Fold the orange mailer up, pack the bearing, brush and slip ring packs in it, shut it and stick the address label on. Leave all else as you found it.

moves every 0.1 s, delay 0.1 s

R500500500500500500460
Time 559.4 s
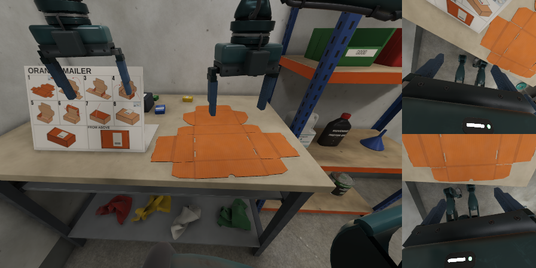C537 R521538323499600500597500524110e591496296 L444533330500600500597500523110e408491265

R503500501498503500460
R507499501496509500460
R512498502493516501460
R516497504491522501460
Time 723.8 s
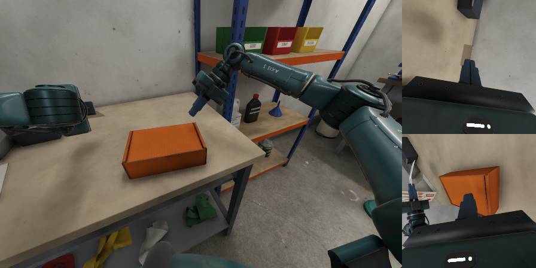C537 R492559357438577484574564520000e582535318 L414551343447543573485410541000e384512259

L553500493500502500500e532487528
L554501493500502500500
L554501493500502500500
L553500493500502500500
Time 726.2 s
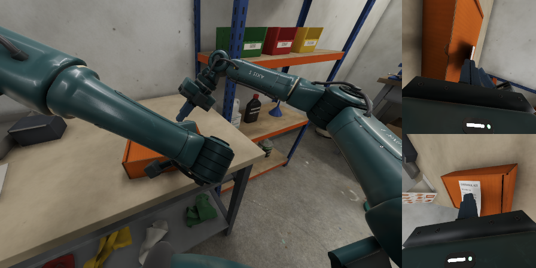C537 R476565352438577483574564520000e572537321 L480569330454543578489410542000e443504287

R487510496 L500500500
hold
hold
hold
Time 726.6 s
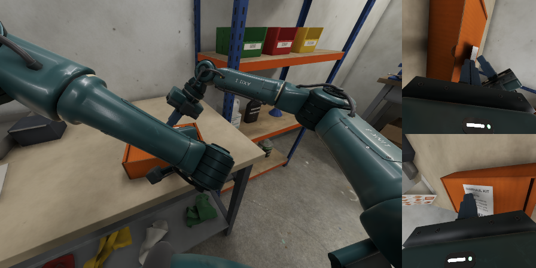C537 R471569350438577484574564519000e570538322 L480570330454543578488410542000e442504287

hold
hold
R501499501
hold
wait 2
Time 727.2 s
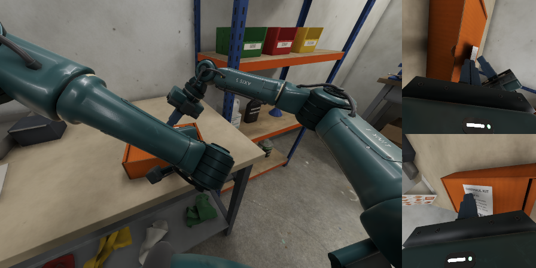C537 R471568350438576484574564519000e570538322 L480570331454543578488410542000e442504287

R500506500
R500511500
R500512500
R500508500
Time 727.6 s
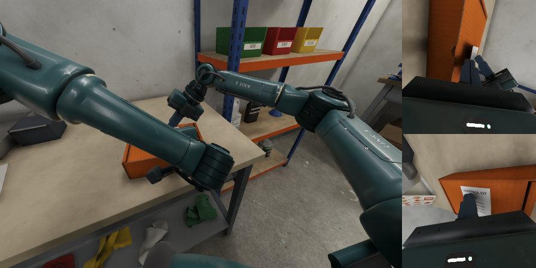C537 R471571350438576484574565519000e570539322 L480570331454543578488410542000e442504287

hold
L500500500500500500512
L500498500
L500496500500500500511
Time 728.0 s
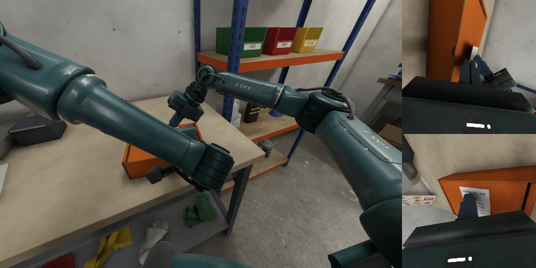C537 R471571351437576484574565520000e571540322 L480570331454542578489410542011e442504287

L500496500
L501497498500500500503
L506497490
L512496480500500500525e514492495
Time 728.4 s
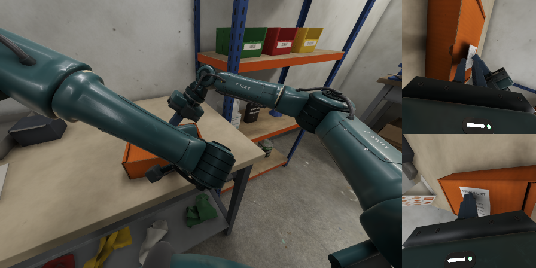C537 R471571351437576484574565520000e571540322 L481568330454542578489410542015e442504286

L516495475e519490493
L516494474e522486490
R500500499 L516494474e523484488
R501495495 L515493475e520487489
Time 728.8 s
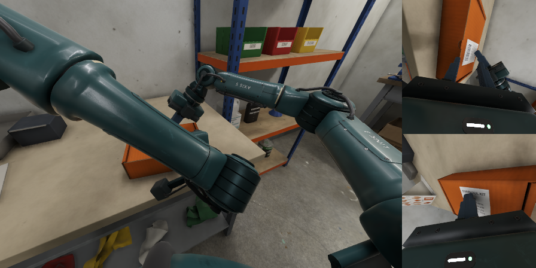C537 R471571351437576484574565519000e571540322 L487566319454542578489410542040e449500284

R505496480 L513494480e517489489
R508500468 L509495485e514487487
R507506475 L505498492e509490490
R503510490
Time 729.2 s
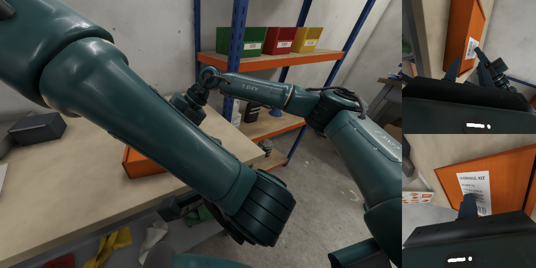C537 R474571341438576484574564520000e577539320 L492563311454542578489410542040e458493278

hold
hold
R500500499
R501495495
R505496481
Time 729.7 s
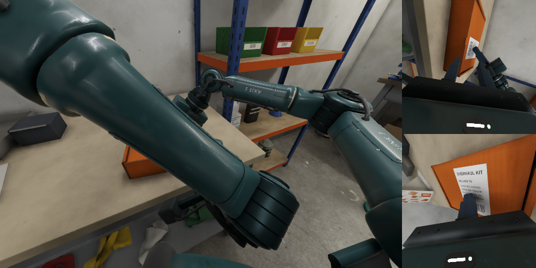C537 R474571341437576484574565519000e578539320 L492564311454542578489410542040e458493277

R509499469
R507506475
R503510490
R500508499 L500500500
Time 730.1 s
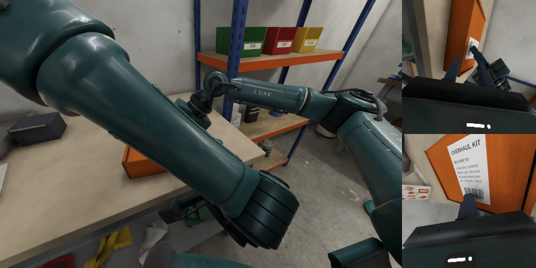C537 R476572331437576484574564520000e583539318 L492563311454542578489410542040e458493277

hold
hold
hold
R500496500
R503485500499499499540e501489499
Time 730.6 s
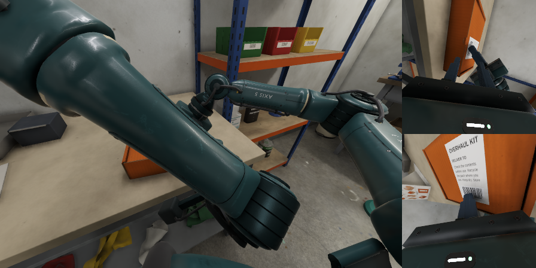C537 R477572331437576484573565520000e583539318 L492563311454542578489410542040e458493277

R514472501500500500540
R528467501500500500540
R540471501500500500540
R546478502500500500538
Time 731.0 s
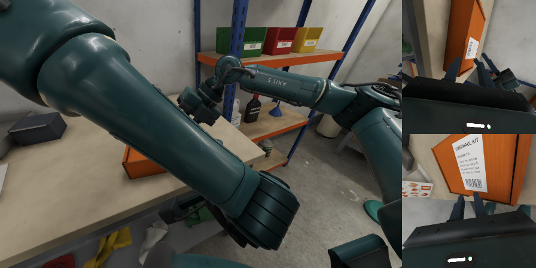C537 R485561331437576484574565520026e587535316 L492564311454542578489410542040e458493277

R548481502
R547482502
R538486501
R528490500
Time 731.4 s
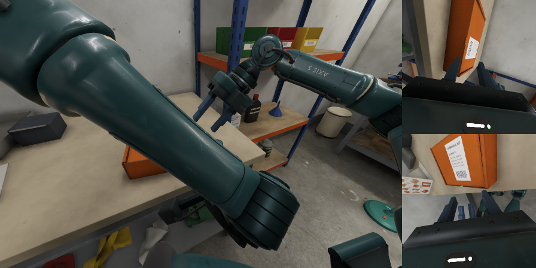C537 R505553332437576484574565520060e601534308 L492564311454542578489410542040e458493277

R514495500
hold
R500500501
hold
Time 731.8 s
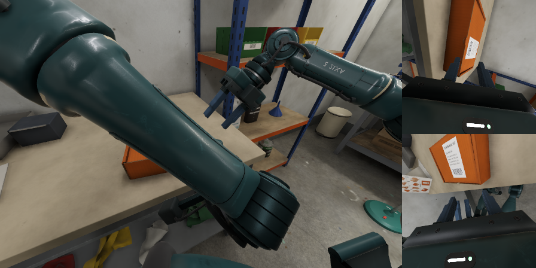C537 R510551332437576484574564520060e605535304 L492564311454542578489410542040e458493277

R500500501499500500486 L499500501499501500500
R503501505496504499500e499496500 L492498506496503500500
R506502510492509498500 L482497513491505501500
R510502517487516497500 L471495520486508502500
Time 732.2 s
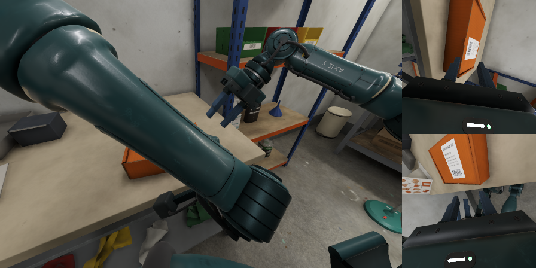C537 R511551334438576483575564514046e605534304 L490563313456545578490412546040e456493277

R513503522483520496500 L464493525482510503500
R514503524482523495500 L460492526480512503500
R513503524482523495500 L459492523479514502500
R512503523482523496500 L459492516479516502500
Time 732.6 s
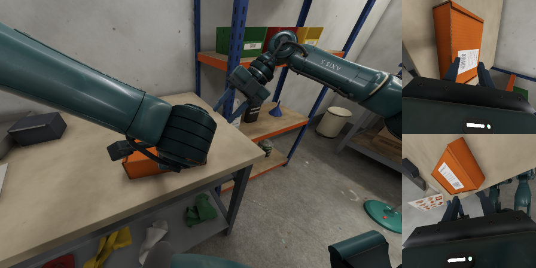C537 R516552342437576483577559476046e605534304 L475560323465563569502427568040e430491276

R512504523482523496500 L459492509479517502500
R512505522482523496500 L463493499480519502500
R512505521483522497500e498495501 L467494489482520502500
R510504518486519498500e500496499 L471497479484522502500
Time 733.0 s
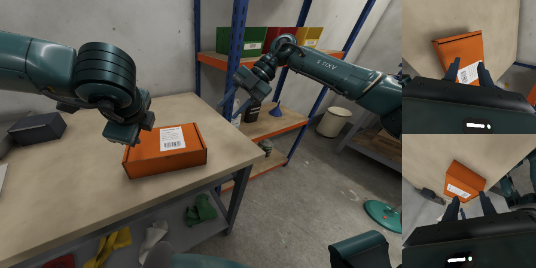C537 R522554353435575484563541435046e604533305 L457557324482583553526452584040e399497264

R507502513490514499500 L475499473485522501500
R503502506495507499500 L479501479488519502500
R501501502 L484502490492514503500
R501500501500500500500 L492502497496507503500
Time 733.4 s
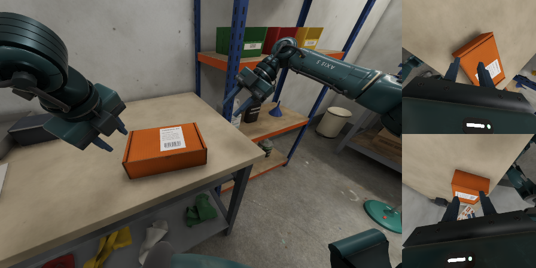C537 R524555357435574486555533423046e604532305 L448556316492591542550467580040e387503255

hold
hold
hold
L500500500500500500500
hold
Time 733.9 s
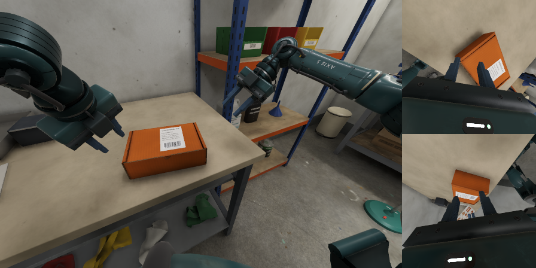C537 R524555357434574486555534423046e604532305 L447557316492591541552469580040e387504255

R500499500 L500499500
R500496500e500496500 L500495500e501492499
R499490500e500490500 L500490501e501486499
R500484499e500484500 L500484500e500482500
R500480500e500479500 L500480500e500480500
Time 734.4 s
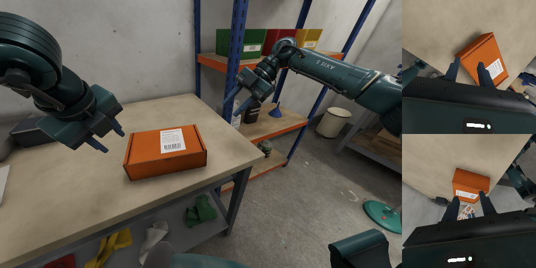C537 R524555357434574486555534423046e604533306 L447557316492591541552469580040e387503255

R500476500e500477500 L500475500e500478499
R500473500e499477500 L500473500e501478499
R500477500e500479500 L500477500e500479500
R500478500e500479500 L500479500e500478500
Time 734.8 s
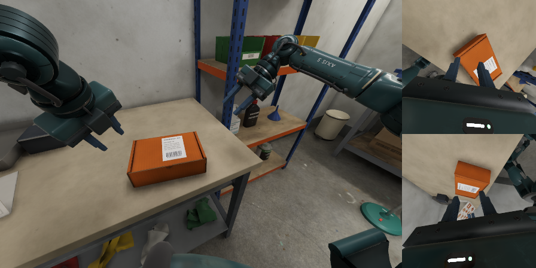C537 R524553357434574486555534423046e603533306 L447555316492591541552469580040e387504254

R500479500e500479500 L500479500e500478500
R500478500e500478500 L500478500e500478500
R500478500e500478500 L500478500e500478500
R500479500e500478500 L500479500e500479500
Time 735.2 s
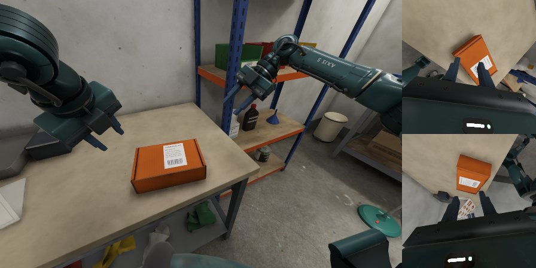C537 R524553357434574486555534423046e603532306 L447555316492591541552469580040e387502254

R500479500e500479500 L500479500e500480500
R500480500e500480500 L500480500e500480500
R500481500e500480500 L500481500e500480500
R500480500e500480500 L500480500e500480500
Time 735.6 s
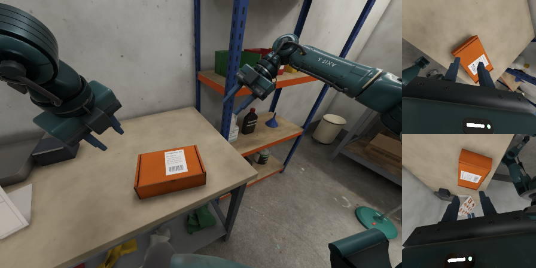C537 R524553357434574486555534423046e603533306 L447555316492591541552469580040e387504254

R500480500e500480500 L500480500e500480500
R500480500e500480500 L500480500e500480500
R500481500e500480500 L500481500e500480500
R500480500e500480500 L500480500e500480500
